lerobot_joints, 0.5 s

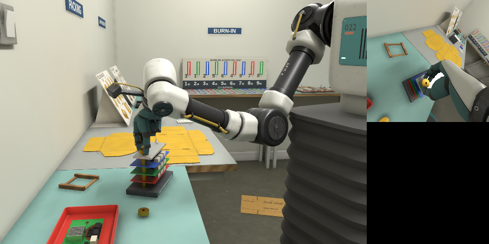R joints 34 -8 81 -48 -112 80, 499 -280 932, 0 -1 -100, -8 -100 1, 18, tips 14 30 124, 24 64 125, 6 63 125, -10 43 56, -22 41 51. Torso joints 364. Base. Camera 757 499 1190, -42 -88 -22, -90 43 0
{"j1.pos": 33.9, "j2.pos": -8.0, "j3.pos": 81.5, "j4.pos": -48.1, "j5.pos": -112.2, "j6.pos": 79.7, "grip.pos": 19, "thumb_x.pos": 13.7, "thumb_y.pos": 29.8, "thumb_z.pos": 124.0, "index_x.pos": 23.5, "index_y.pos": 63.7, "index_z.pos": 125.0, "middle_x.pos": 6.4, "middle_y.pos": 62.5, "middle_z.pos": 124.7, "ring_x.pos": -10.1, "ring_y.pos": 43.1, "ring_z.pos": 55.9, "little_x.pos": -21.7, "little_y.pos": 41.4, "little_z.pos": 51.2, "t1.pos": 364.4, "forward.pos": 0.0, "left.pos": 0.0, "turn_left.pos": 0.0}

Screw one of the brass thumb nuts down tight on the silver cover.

{"j1.pos": 26.7, "j2.pos": -7.2, "j3.pos": 95.2, "j4.pos": -41.1, "j5.pos": -100.5, "j6.pos": 52.1, "grip.pos": 34, "thumb_x.pos": 14.1, "thumb_y.pos": 21.5, "thumb_z.pos": 124.2, "index_x.pos": 23.7, "index_y.pos": 71.1, "index_z.pos": 125.0, "middle_x.pos": 6.4, "middle_y.pos": 72.2, "middle_z.pos": 124.8, "ring_x.pos": -10.1, "ring_y.pos": 41.1, "ring_z.pos": 58.0, "little_x.pos": -21.7, "little_y.pos": 40.4, "little_z.pos": 53.1, "t1.pos": 364.4, "forward.pos": 0.1, "left.pos": 0.1, "turn_left.pos": 0.0}
